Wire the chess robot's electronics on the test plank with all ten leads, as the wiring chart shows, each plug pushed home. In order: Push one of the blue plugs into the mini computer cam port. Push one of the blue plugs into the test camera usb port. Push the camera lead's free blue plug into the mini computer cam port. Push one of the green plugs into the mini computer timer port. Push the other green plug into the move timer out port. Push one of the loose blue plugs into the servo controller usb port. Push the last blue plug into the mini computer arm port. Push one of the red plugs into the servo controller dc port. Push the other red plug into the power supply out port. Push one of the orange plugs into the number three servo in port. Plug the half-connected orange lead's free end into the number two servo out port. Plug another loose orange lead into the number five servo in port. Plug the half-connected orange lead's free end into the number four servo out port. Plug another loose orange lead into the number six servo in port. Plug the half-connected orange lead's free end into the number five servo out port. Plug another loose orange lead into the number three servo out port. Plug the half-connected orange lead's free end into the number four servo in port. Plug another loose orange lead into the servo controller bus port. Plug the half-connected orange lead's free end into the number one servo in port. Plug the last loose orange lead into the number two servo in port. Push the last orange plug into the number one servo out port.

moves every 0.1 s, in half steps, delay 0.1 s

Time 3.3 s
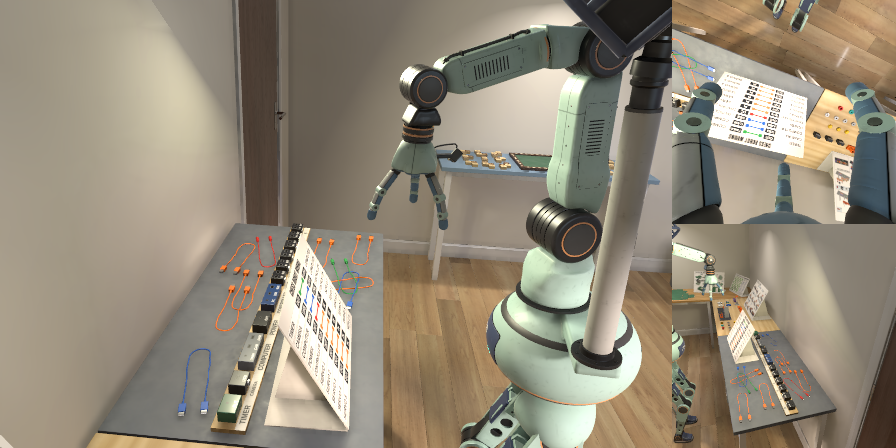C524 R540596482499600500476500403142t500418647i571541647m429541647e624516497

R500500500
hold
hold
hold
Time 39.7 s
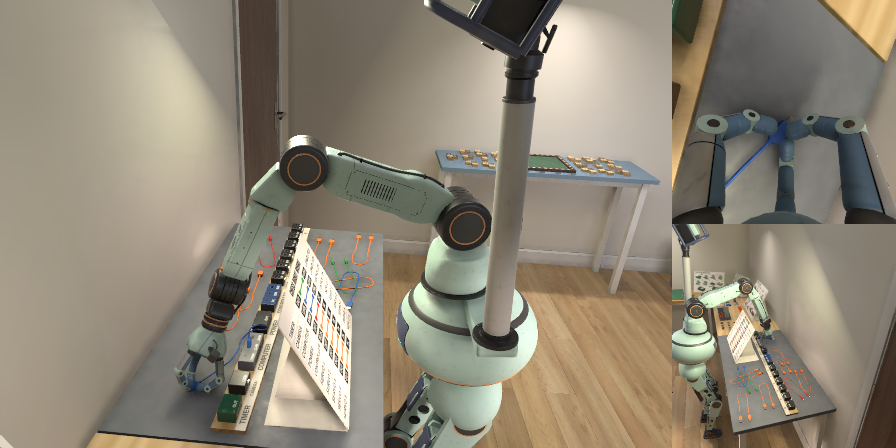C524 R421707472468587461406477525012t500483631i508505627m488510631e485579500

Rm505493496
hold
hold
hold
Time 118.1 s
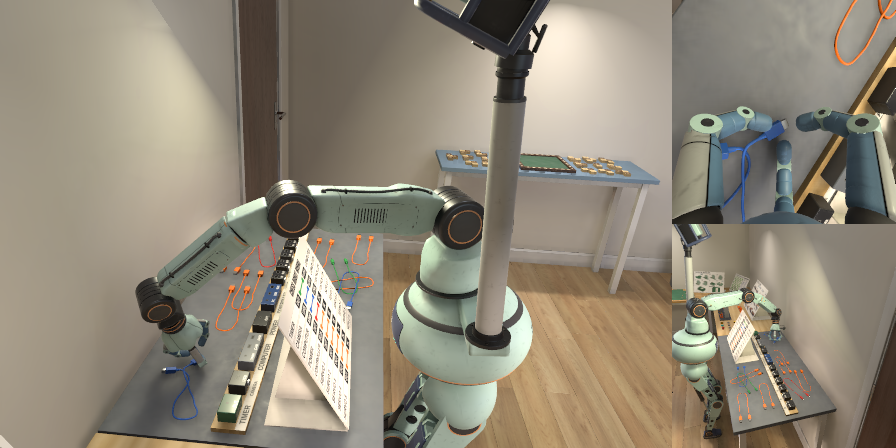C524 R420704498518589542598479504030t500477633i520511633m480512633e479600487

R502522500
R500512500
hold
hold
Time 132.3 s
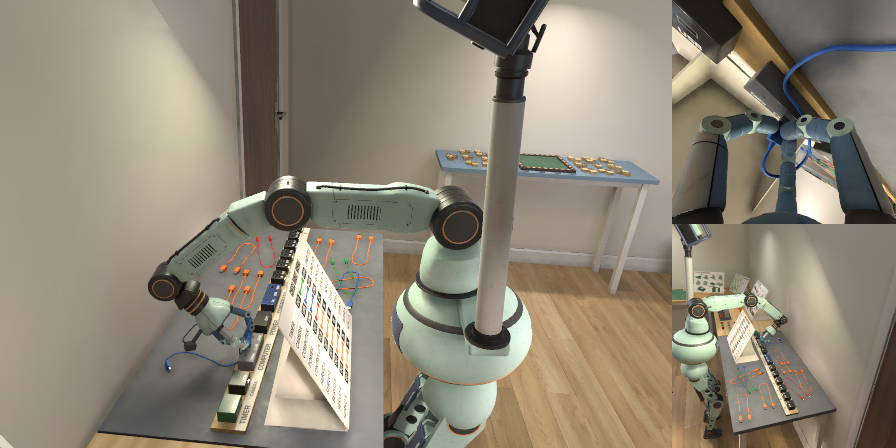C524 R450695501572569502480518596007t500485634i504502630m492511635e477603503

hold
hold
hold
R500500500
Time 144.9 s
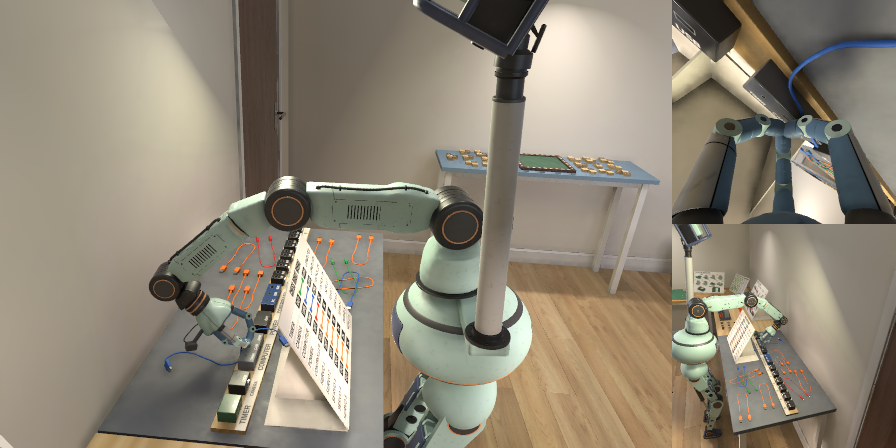C524 R450694501573569501480520596000t500494635i504504635m492504636e477602503

R467444500t500486499i514506498m490507497
R452448499t500484500i515507499m489507498
R442458500t500489499
R459474500
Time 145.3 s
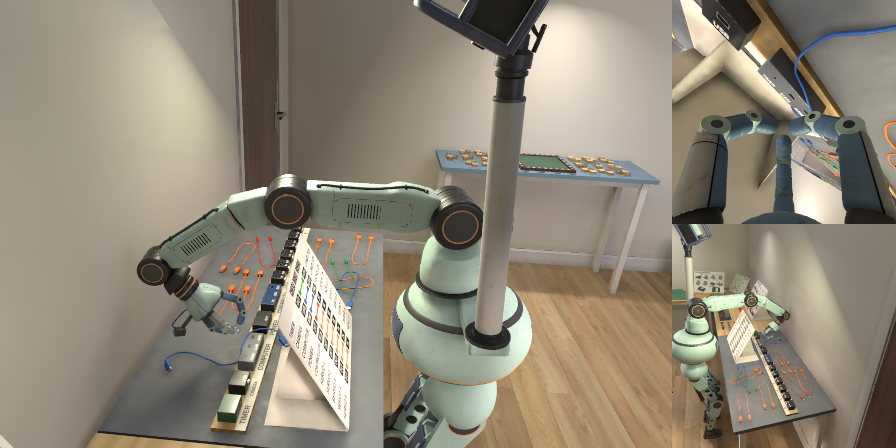C524 R442683501572569501480520596023t500479634i516509633m484509632e476609503

R485490499
hold
R502502500
hold
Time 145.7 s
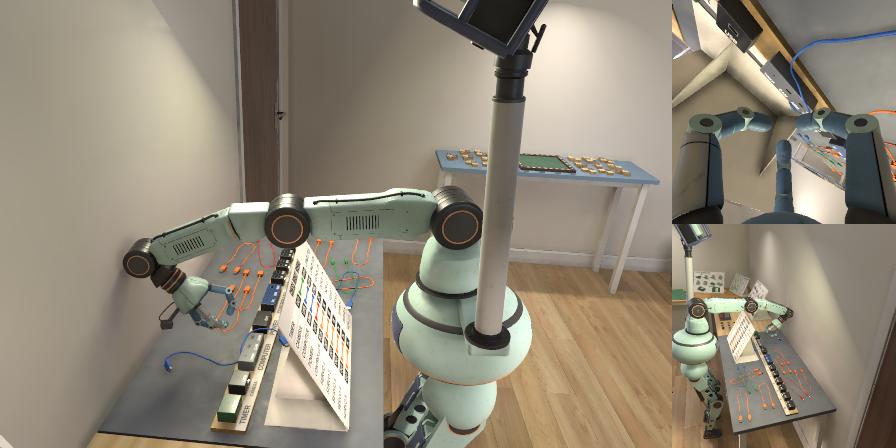C524 R439681501572569501480520596029t500477633i519511633m481511632e477614503

hold
Rt500500501i501500501m499501501
Rt500491508i509505508m491505508
Rt500474515i526515515m474515516
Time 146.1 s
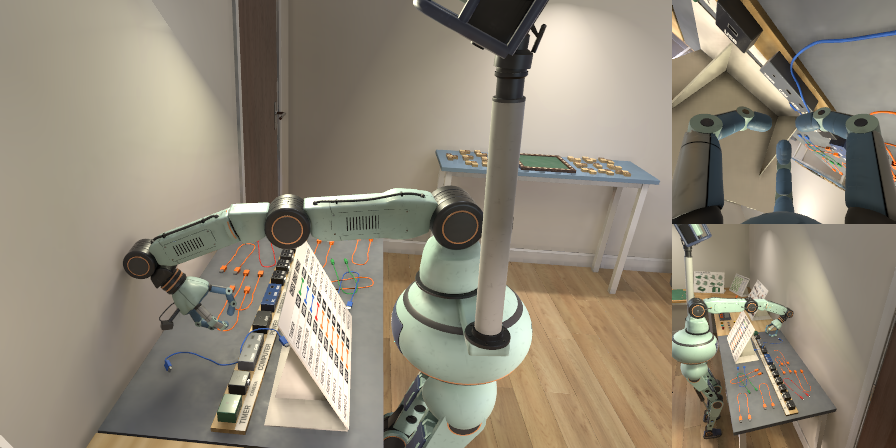C524 R439681501573569501480520596033t500475635i521512635m479512635e477614503

Rt500456514i542524514m458524514
Rt500455506i541524506m459524506
Rt500468499i528516498m472516498
Rt500483497m487508497
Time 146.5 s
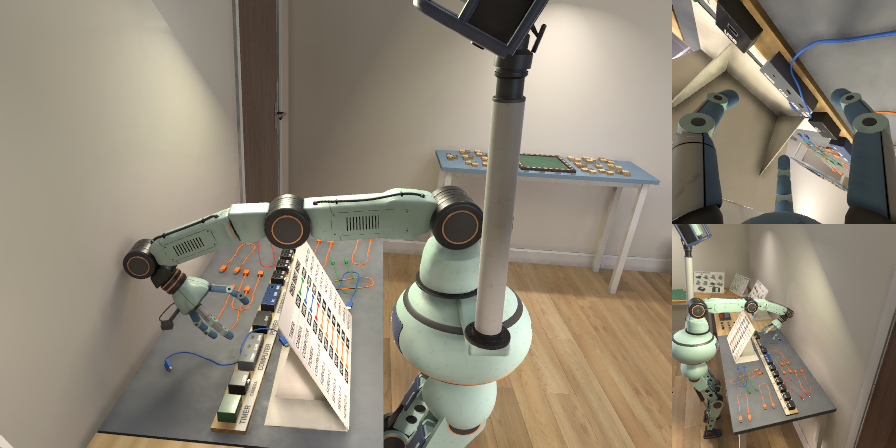C524 R439681501573569501480520596136t500425648i566538648m434538648e477614503

Ri505503498
hold
hold
R500488500497496505500t500508500i492495500m507495500
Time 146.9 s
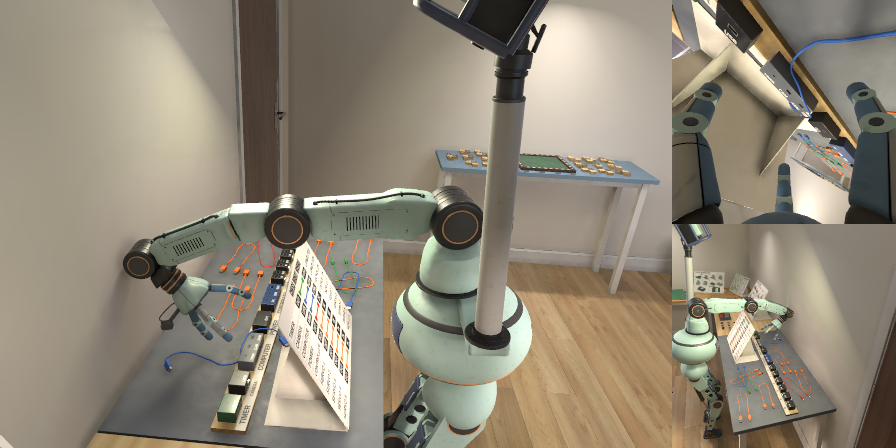C524 R439681501573569501480520596142t500418646i571541646m429541647e477614503

R500474500492492510500t500513500i489494500m510494500
R500458500486486518500t500512500i490494500m510494500
R502450500481480525500t500508500i490494500m509495500
R500440498479474534500t500506500i490494500m510494500
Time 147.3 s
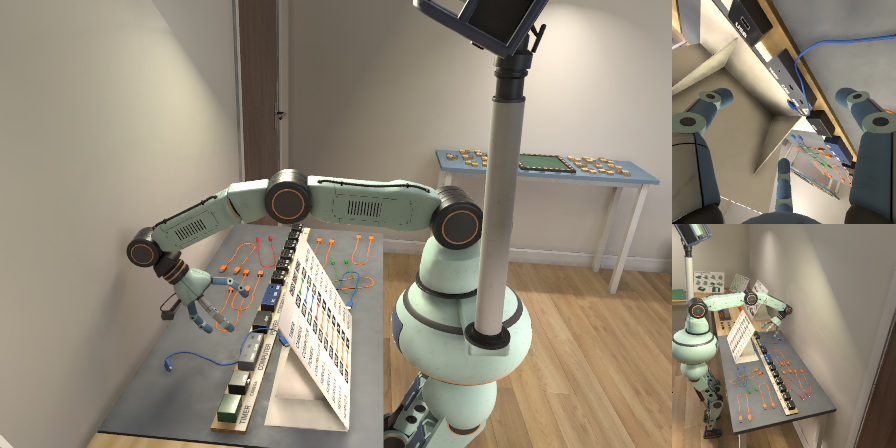C524 R438673501563577501468526591120t500432647i559534647m441534647e478591503

R495438495476466539500t500505500i490494500m510494500
R481446490477460541500t500505500i490494500m510495500
R468458485477456541500t500506500i490494500m510495500
R456474480478450538500t500508500i490494500m510494500
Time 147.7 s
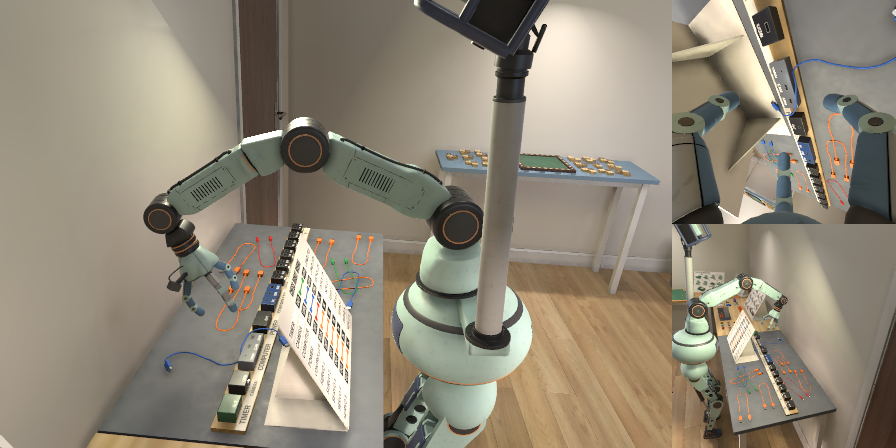C524 R434663499537593501436525572097t500439647i547527647m453528647e487566503

R449488477481446533500t500509500i490494500m510494500
R442496475484442527500t500509500i490494500m510494500
R440500473486438520500t500509500i489494500m510494500
R438502474489436515500t500508500i489494500m511494500
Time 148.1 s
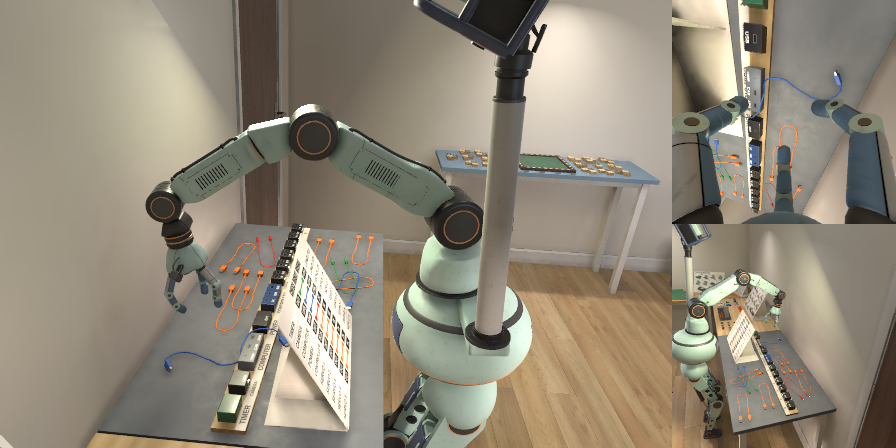C524 R422661494518598500408517535071t500450647i535520647m465520647e489564500

R438506474490436511500t500511500i489494500m511494500
R442522473490434509500t500512500i490495500m511494500
R449540477492434508500t500512500i495497500m505497500
R466564486493436512500t500513500i496498500m504497500
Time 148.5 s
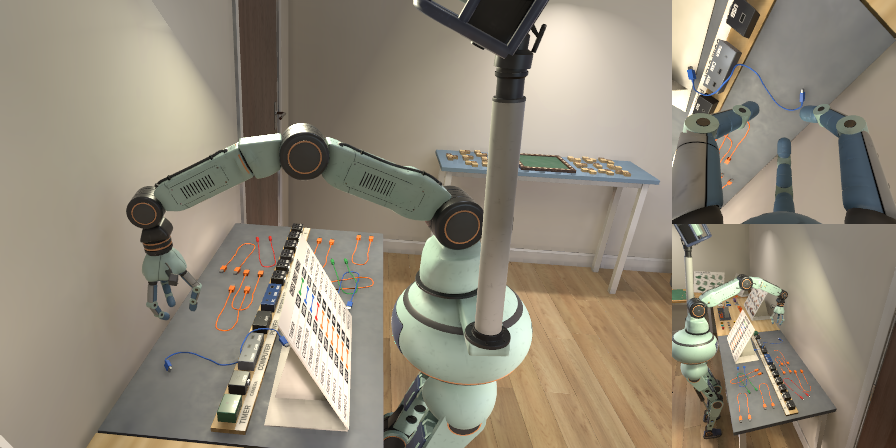C524 R409666488511599500402511486045t500464647i523514647m476514647e483575497

R484578494495438514500t500507499m502499499
R498576499497450513500i493496498m507496498
R502564500499464513500t500505500i499500500m501499500
R502538500498480509500t500504499i496498498m504498498
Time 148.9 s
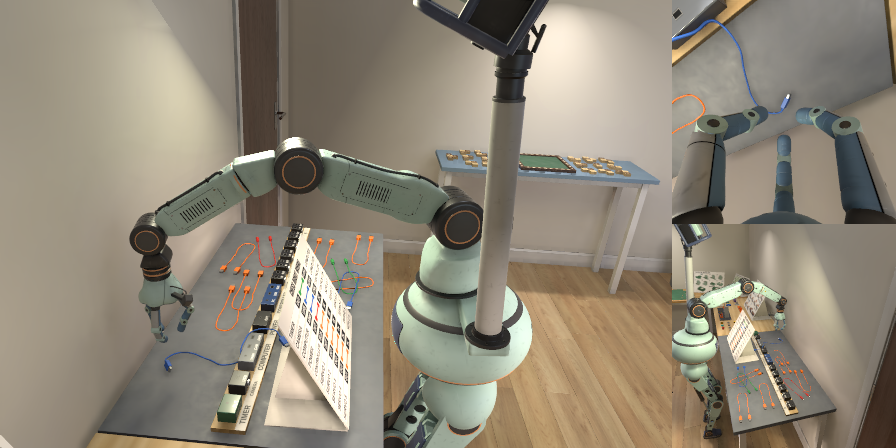C524 R406681487502600501413502450033t500472646i519511646m481511646e482579496

Rt500508498i493496497m508495497
Rt500501501i502501501m498501501
Rt500500501
Ri506503502
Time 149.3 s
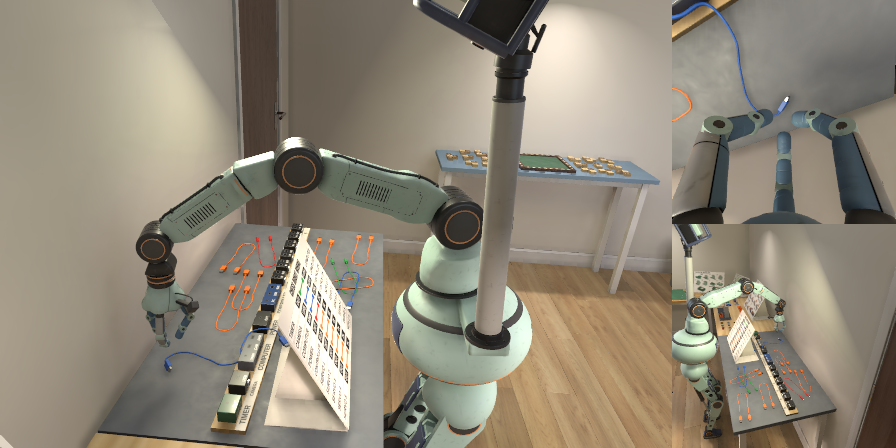C524 R406683487500600500415500447029t500476646i519511646m481511646e482579496

B499498502
B497496503
B497497503
hold
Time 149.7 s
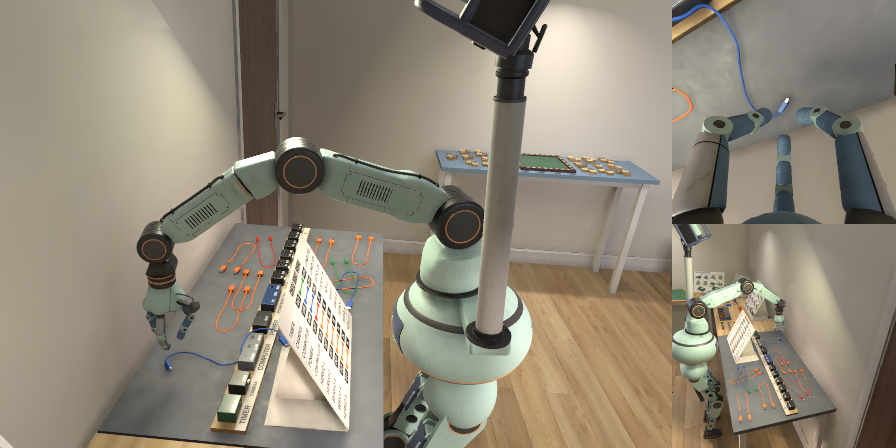C524 R408683487500600500415500447033t500476646i521512647m479512647e483579497

hold
hold
hold
hold
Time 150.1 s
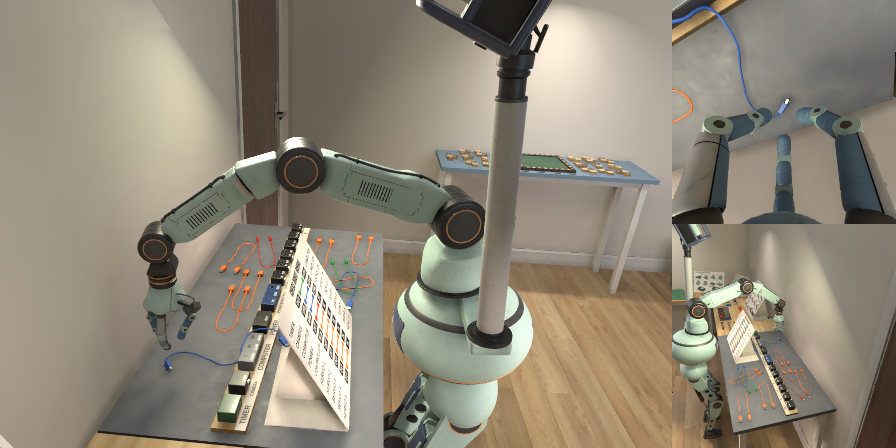C524 R407683487500600500415500447033t500476646i522512647m479512647e483579497

hold
hold
R500530500
R500558502
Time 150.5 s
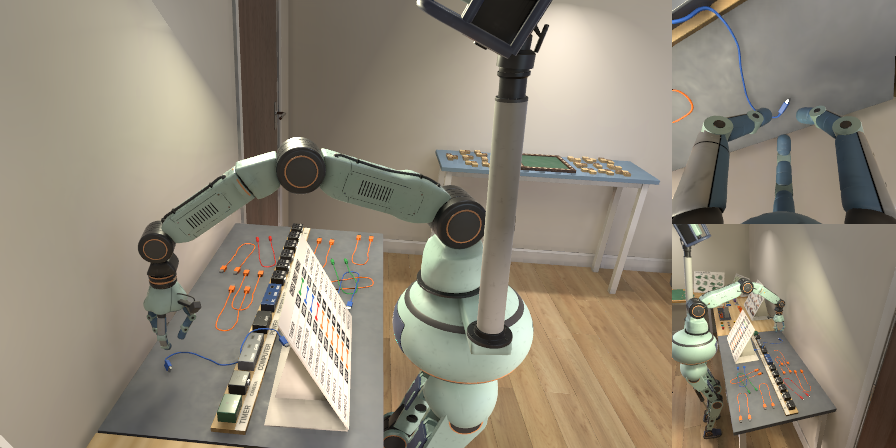C524 R408685487500600500415500447033t500476646i522512647m479512647e483581497

R499570502
R500564500
R500538500
R502514500
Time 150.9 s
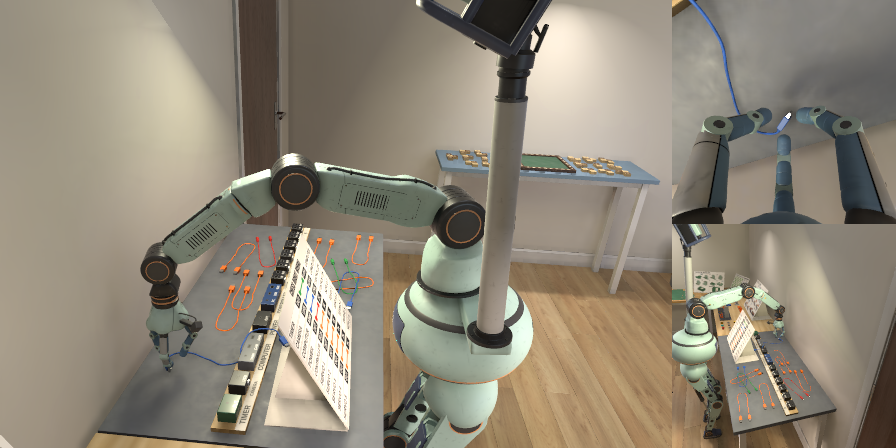C524 R407698487500600500415500447033t500476646i522512647m479512647e480589496

R500500500
hold
R496502501
R478508509500498500500
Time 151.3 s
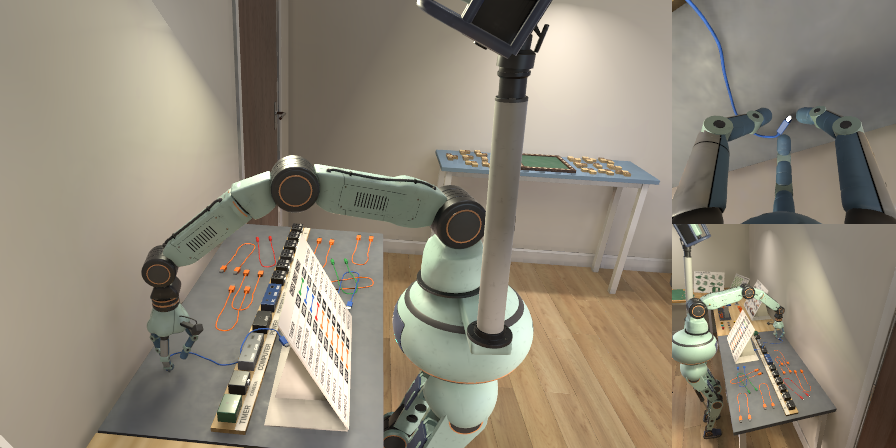C524 R407698487500600500415500447033t500476646i522512647m479512647e480590496

R459516516
R466522514500498500500
R483524508
R492522502
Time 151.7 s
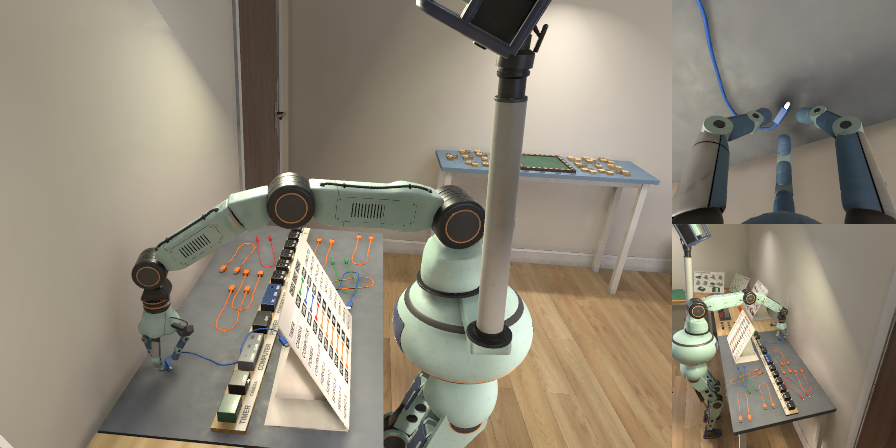C524 R401702490500600500416500446033t500476646i522512647m479512647e478601498

R498520500
R500512500
hold
hold
